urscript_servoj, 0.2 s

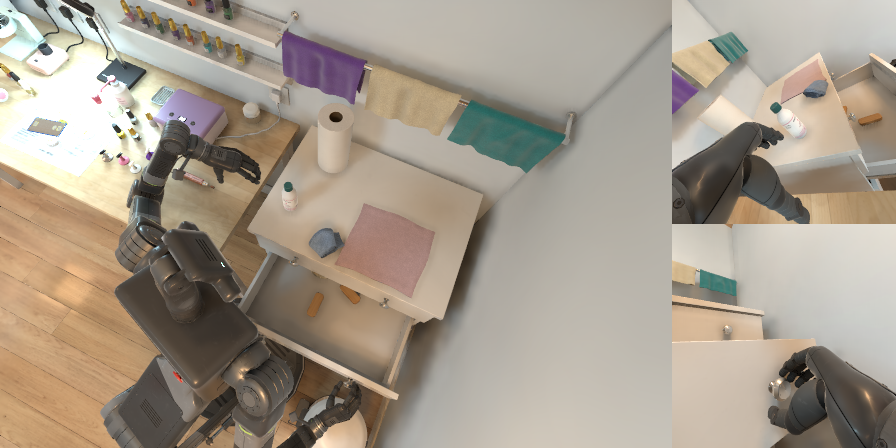R joints -33 20 3 72 23 68 48, 214 -383 49, 89 29 -34, 45 -60 66, 46, tips 15 18 124, 21 78 126, 3 78 125, -13 76 122, -28 78 110. L joints 33 51 18 129 92 -98 -8, 390 279 431, 11 -14 -98, -63 75 -18, 96, tips 15 12 123, 21 -106 124, 4 -106 125, -13 -107 122, -28 -104 102. Torso joints 156. Base. Camera 148 -302 1397, 33 25 -91, 69 -73 5
servoj([-0.5741, 0.3472, 0.0489, 1.2486, 0.3999, 1.1795, 0.8331]) # right
rq_move(134) # right
set_thumb([0.015, 0.018, 0.124]) # right
set_index([0.021, 0.078, 0.126]) # right
set_middle([0.003, 0.078, 0.125]) # right
set_ring([-0.013, 0.076, 0.122]) # right
set_little([-0.028, 0.078, 0.110]) # right
servoj([0.5753, 0.8942, 0.3211, 2.2584, 1.5999, -1.7099, -0.1410]) # left
rq_move(0) # left
set_thumb([0.015, 0.012, 0.123]) # left
set_index([0.021, -0.106, 0.124]) # left
set_middle([0.004, -0.106, 0.125]) # left
set_ring([-0.013, -0.107, 0.122]) # left
set_little([-0.028, -0.104, 0.102]) # left
set_torso([0.156])
set_base([0.000, 0.000, 0.0000])

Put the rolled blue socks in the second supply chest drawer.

rq_move(123) # right
set_thumb([0.015, 0.014, 0.125]) # right
set_index([0.021, 0.079, 0.126]) # right
set_middle([0.004, 0.079, 0.125]) # right
set_ring([-0.013, 0.080, 0.122]) # right
set_little([-0.028, 0.082, 0.110]) # right
set_base([0.000, 0.000, 0.0001])
